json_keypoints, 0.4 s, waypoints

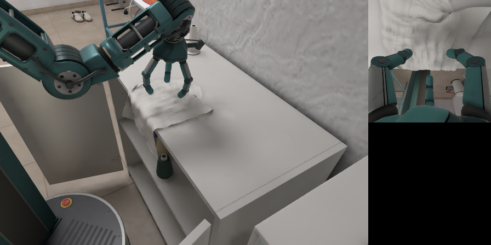R 362 329 859, -11 -11 -99, 26 -96 8, 81, tips 0 -50 153, 42 24 153, -42 24 153. Camera 570 -262 1287, -19 72 -67, 97 26 1
{"arm": {"points": [375.7, 342.1, 977.7, 349.2, 377.7, 855.2, 375.7, 280.1, 863.1], "thumb": [0.0, -49.8, 153.0], "index": [42.1, 24.3, 153.1], "middle": [-42.1, 24.3, 152.7]}}

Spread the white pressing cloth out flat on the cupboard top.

{"arm": {"points": [384.8, 349.9, 976.2, 351.5, 409.6, 851.6, 391.1, 263.1, 863.8], "thumb": [0.0, -76.1, 152.1], "index": [65.3, 38.2, 152.4], "middle": [-65.2, 38.1, 151.9]}}
